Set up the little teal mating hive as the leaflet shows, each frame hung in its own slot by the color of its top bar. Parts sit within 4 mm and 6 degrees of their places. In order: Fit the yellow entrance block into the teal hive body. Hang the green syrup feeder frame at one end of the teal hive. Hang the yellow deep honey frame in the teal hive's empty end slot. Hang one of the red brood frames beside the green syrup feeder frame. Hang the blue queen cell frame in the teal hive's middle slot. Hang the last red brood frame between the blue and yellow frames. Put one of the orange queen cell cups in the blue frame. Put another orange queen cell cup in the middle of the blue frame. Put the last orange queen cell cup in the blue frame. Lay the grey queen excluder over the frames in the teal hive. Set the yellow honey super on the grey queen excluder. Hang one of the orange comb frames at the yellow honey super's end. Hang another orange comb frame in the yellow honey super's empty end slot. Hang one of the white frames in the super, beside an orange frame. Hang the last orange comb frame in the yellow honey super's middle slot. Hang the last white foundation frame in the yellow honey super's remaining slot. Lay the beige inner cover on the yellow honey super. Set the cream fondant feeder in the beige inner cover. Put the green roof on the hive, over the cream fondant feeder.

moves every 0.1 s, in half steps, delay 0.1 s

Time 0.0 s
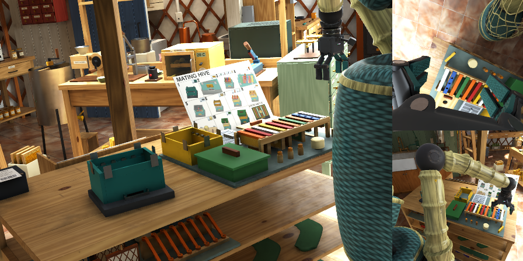C516 R615593718500600500428500431112e594479615

hold
R502504500500496500500
R506514499502488502500
R512524500501478504500
R518530500501470506500
R520536501501466506500
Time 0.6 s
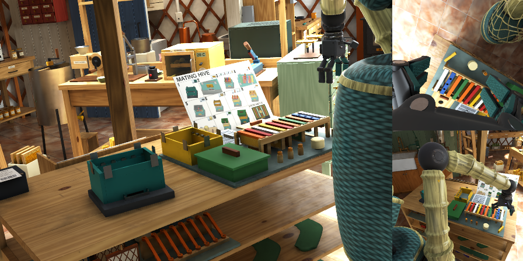C516 R616597718498600500437499423112e598477616

R518538500503466506500e561486530
R518536502503466506500e563490530
R518536500503466506500e568492535
R520538501503464506500e570492535
R520536501503464506500e572496538
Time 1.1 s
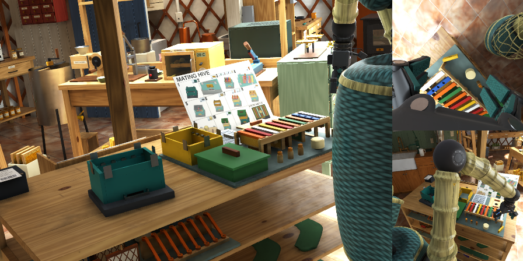C516 R622608719492600501465498406112e616474625

R518538500501466506500
R516538500501466506500
R518540502503466506500
R518546504503466506500
R513554506501468504500
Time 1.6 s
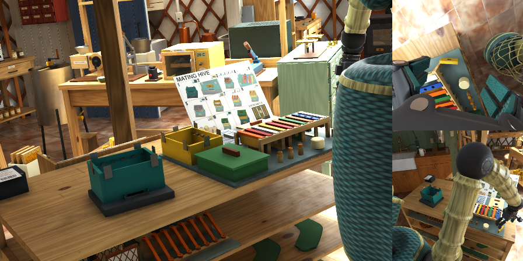C516 R627619720486599499498498400112e636474636

R509562511501470504500
R502562514501478504500e539530560
R498554514501486504500e519530553
R494540511e507524539
R493528509e501516526
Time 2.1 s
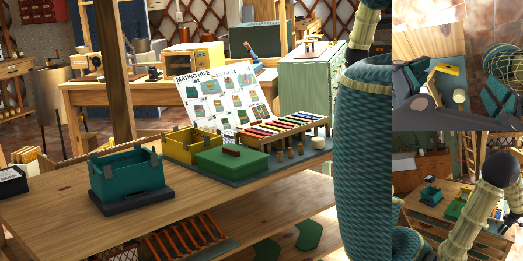C516 R628634723482598496520499402112e648481652

R495514505e498510514
Re499502504
hold
hold
hold
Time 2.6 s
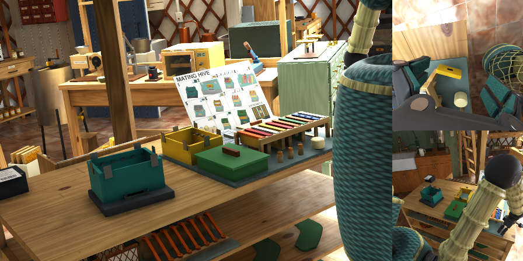C516 R628637724482598496520500402112e648483656

hold
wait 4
R495514505500500500482
R491528509
R490534513
R492532511
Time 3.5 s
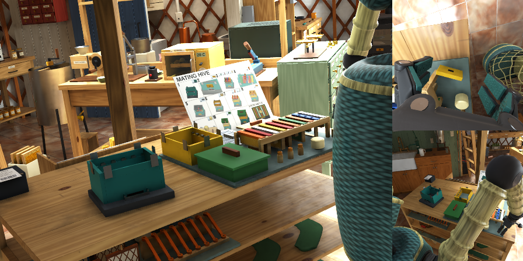C516 R627640725482598496519500402097e648485659

R493526507
R493522507
R493518507
R495514505
R498506502
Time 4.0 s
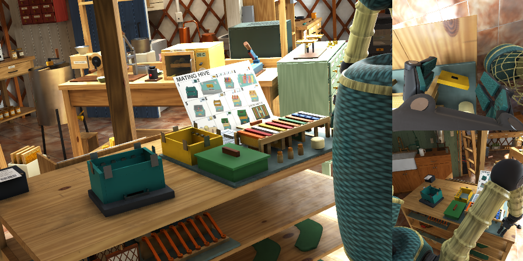C516 R625648728482598496519500402094e647490665

hold
R500498498500500500468
hold
hold
hold
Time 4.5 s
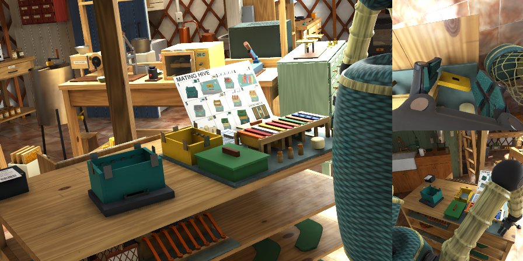C516 R625648728482598496520500402069e648491666

hold
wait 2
Re518502502
Re532504502
R500498498e532502500
R503486494e511492489
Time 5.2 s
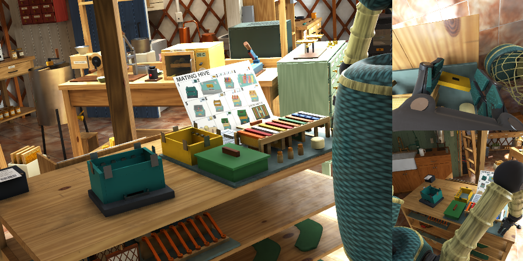C516 R625648728482598496520500402069e651491666

R506470489e499478474
R511448479
R515430476
R513418479
R508410485500502500500
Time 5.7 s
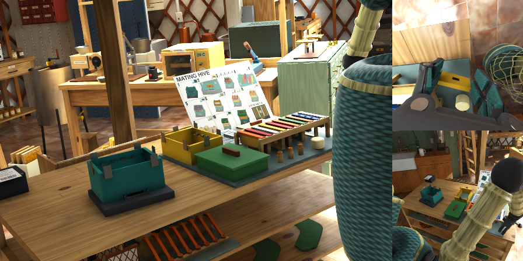C516 R627638725482598497519500402069e654484657

R495406493500508500500e484458425
R482410498500516500500
R470430500502526498500
R464454499504532499500
R462472499504536501500
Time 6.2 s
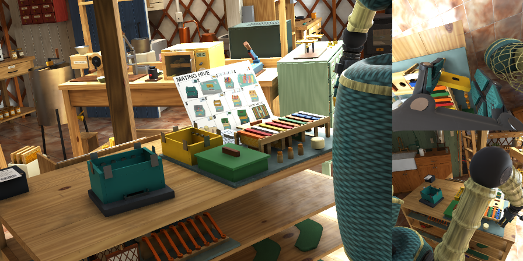C516 R625615723482598500507502400069e649474638

R462480501504536501500
R462486499504536501500
R462492499504538501500
R462496499504538501500e429500475
R460496499504536501500e425504474
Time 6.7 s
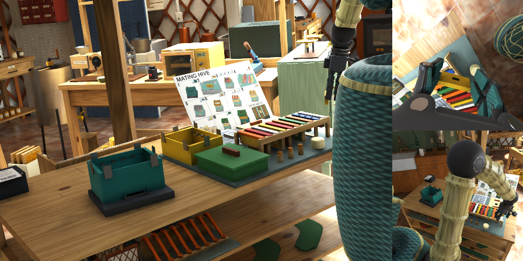C516 R614610723484598510473505404069e632471629

R460496499504536501500e425506472
R462496497504538501500e425510470
R462496499504538501500e424512468
R462496499504536501500e420516467
R462496499504536501500
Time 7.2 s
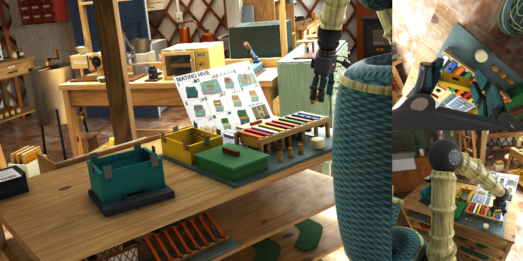C516 R604609722489598518441508420069e611474621

R462496499506536501500e433518469
R466496498504532501500
R474496499504526501500
R482498500502518500500
R486500500502512500500
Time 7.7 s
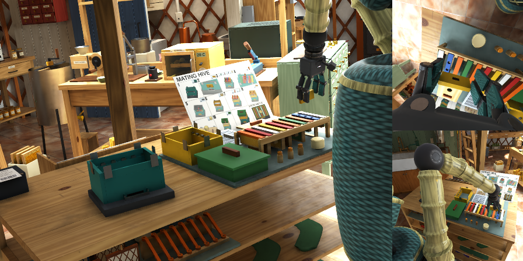C516 R594608722495597525419511443069e592479613

hold
R498500498500502500500
hold
hold
hold
Re519492507
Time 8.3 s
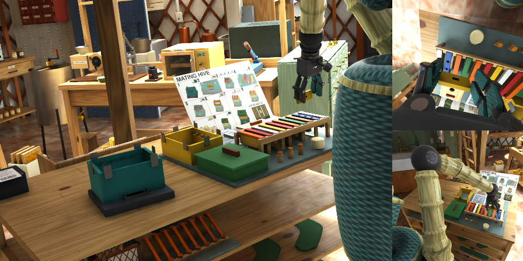C516 R592608722497597526416511447069e588481611

Re537484513
R502498500e541482513
Re527490508
hold
hold
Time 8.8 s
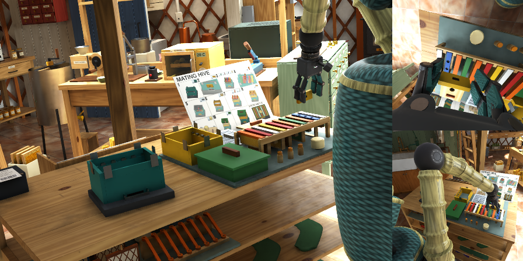C516 R593608722496597526416511447069e595477613

hold
hold
B501500499
B509500496
B524500489
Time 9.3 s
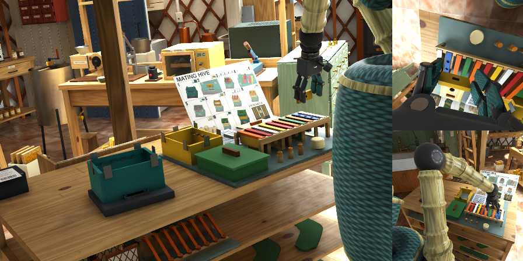C516 R593608722497597526416511447069e595478613

B538499481
B547499476
R501502504 B549499476
B545499478
B535499483
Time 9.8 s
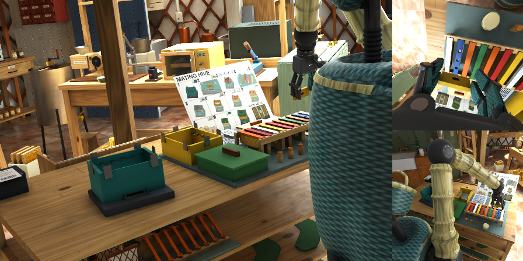C516 R592609739498597526412511453069e588478630

R499498496 B520500491
hold
hold
hold
hold
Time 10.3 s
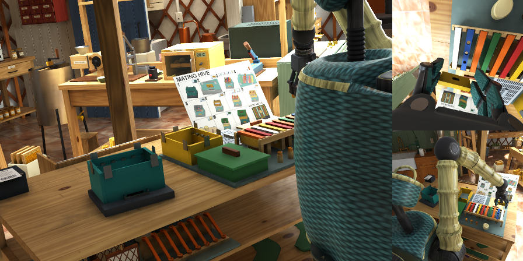C516 R592608746499597526411511456069e584478638

hold
hold
hold
hold
hold
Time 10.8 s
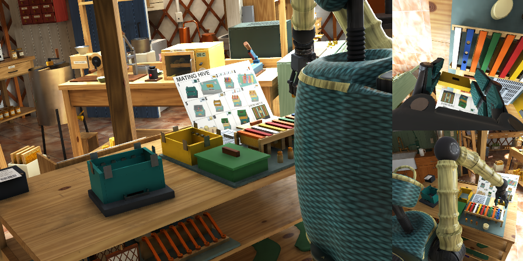C516 R592608746499597526411511456069e584478638

hold
hold
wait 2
R498500500
hold
hold
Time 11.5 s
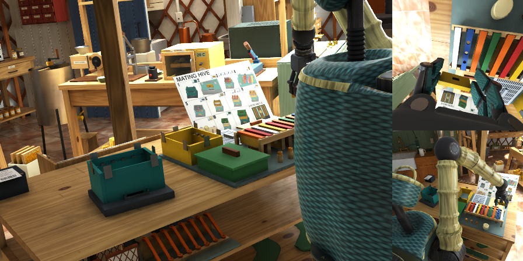C516 R592609747499597526411511456069e584478638

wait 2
R496502497
R493506493e508496499
R488510486e516492500
R483514480500498500500e522490499
R477518475e528490500
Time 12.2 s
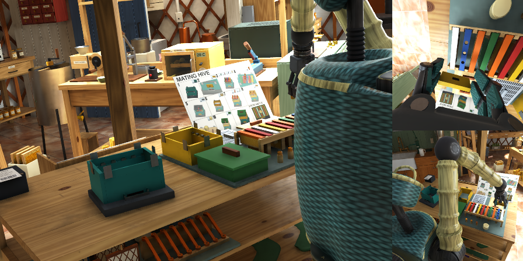C516 R591610745499597526411511456069e586477638

R472520470e532488500
R468518466500498502500e534486500
R466514463500496502500e538486499
R469512462498496500500e542486500
R468508464498496500500e544488500
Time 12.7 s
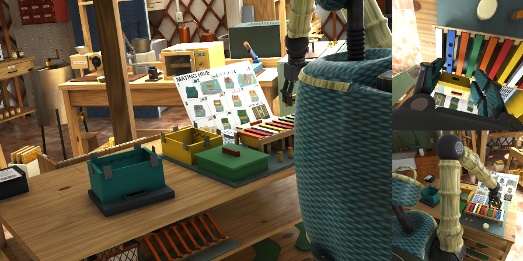C516 R583615737499597526412511455069e594474638

R468502466500496502500e546486500
R468498466500496502500e548486500
R468490468500496502500e552486503
R471486472500496500500e558488504
R473482474498496500500e565490511
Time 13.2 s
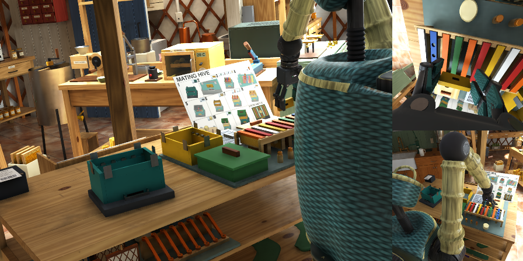C516 R575615727498597526413511452069e605470637

R473476478498496502500e573492516
R474470484e582494523
R479470491500498500500e587500532
R484476496500498500500e584506539
R488480498e579510543
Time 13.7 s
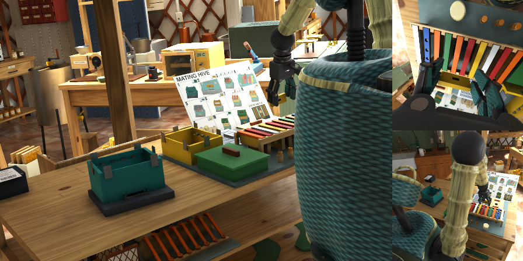C516 R568608722497597526415511449069e625468642

R488480500e575514544
R488476500e571518544
R488472502e569520543
R485464504500502500500e565522541
R483454508e560524538
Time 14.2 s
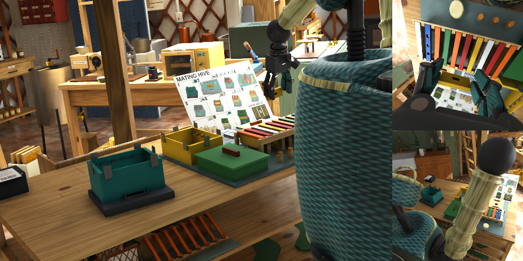C516 R565602723497597526415511449069e645472653

R483444510500504500500e556524536
R484446512500506500500e550524537
R489458511e542526536
R491466509500504500500e536526533
R493468509e530524530
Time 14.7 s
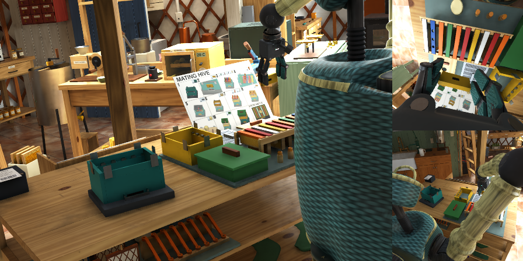C516 R561588725498597526413511452069e659479663

R493468507500504500500e525520527
R495470505e521518525
R495474507500504500500e517516520
R497480506e512514516
R497486504500502500500e507508509
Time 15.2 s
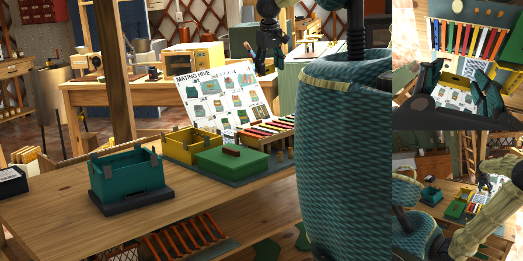C516 R560580728498597526411511455069e666484670

Re503504504
hold
hold
hold
R498498498e503506506
Re515520524
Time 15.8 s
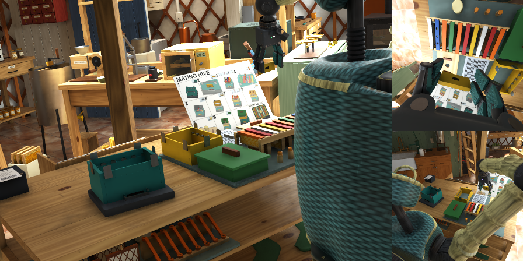C516 R560578728499597526411511456069e667485671

Re525534540
Re528542548
Re526546548
Re524546546
Re520546545
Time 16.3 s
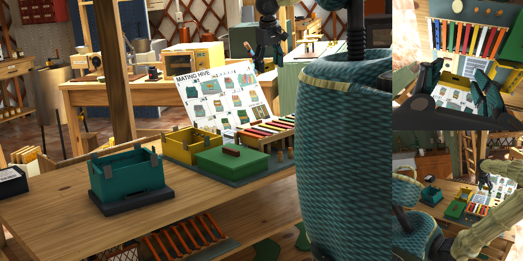C516 R559578728499597526411511456069e673494681

Re518546545
Re516548545
Re515548542
Re513548540
Re509548538
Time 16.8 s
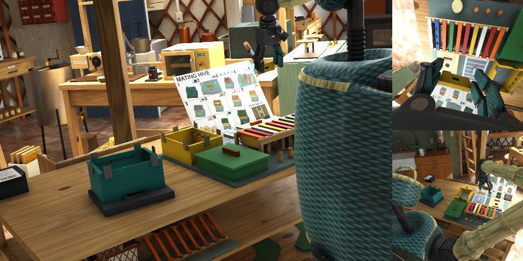C516 R560578728499597526411511456069e678507693

Re507548537
Re505546535
Re505546535
Re504546533
Re502546531
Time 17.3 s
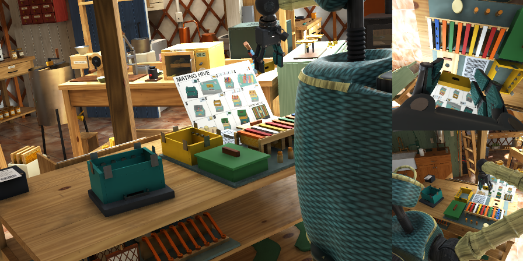C516 R560578728499597526411511456069e680520703

Re500546530
R488504486
R470508470e472496510
R450508447e453480506
R436512433e439468502
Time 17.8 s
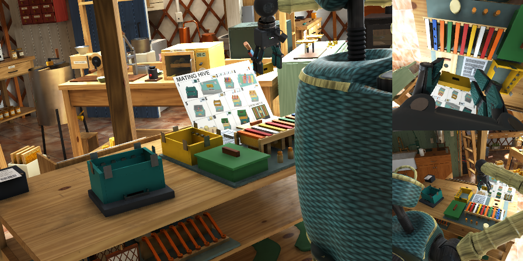C516 R557579725499597526411510456069e678527709

R431516426e427464501
R429518424e421464500
R428518422e418464495
R428518422e414466493
R428516422e412468491
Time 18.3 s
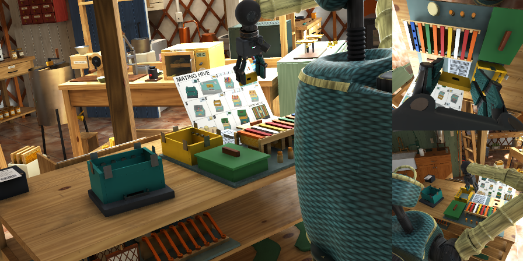C516 R539584706499596526411511457069e658517708

R428516422e409470488
R428518422e407474486
R426518422e405476484
R425516424e404478479
R427516424e404480475
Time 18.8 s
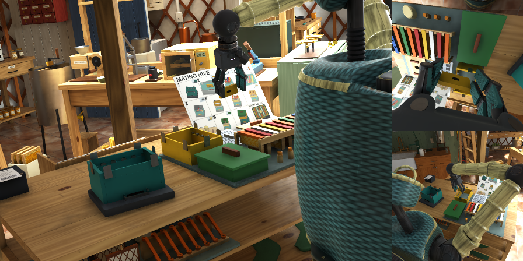C516 R519589684499596526411511456069e632509705

R428516422e405484471
R428516422e403488469
R425518424e404492465
R427518424e404494461
R427516424e406496459
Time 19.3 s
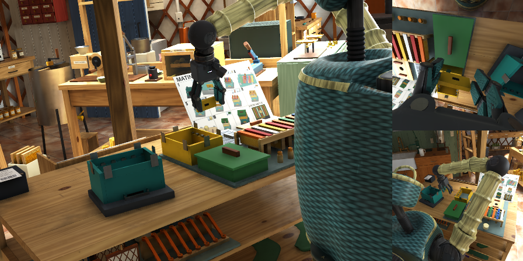C516 R499593663499597526411511456069e605504696

R428516422e407500457
R428518422e409504454
R427518424e412506450
R427516424e412508448
R427516424e414512446
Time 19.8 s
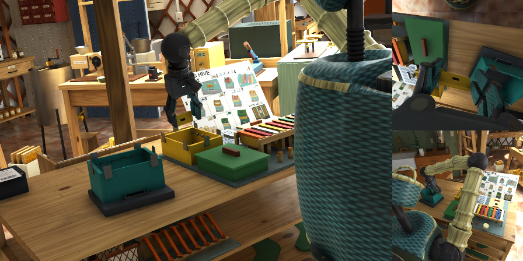C516 R480598642499597526411511456069e580505683

R427518424e416516445
R427520426e419520441
R427524428e421524441
R427530428500500502500e417542453
R430544436e420550461
